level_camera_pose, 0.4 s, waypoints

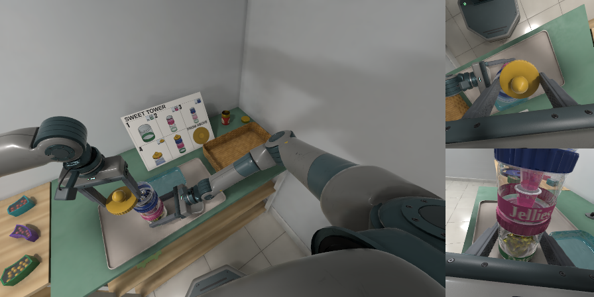R -292 733 268, -89 37 -26, -28 0 96, 82. L -312 501 233, -1 100 0, -96 -1 -27, 88. Camera 1581, 0 76 66, 100 0 0
R427683317411537474472500596082 L422625308499600500404499473088

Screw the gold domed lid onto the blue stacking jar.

R427683317411537474472501596072 L429628316499600500434500425078
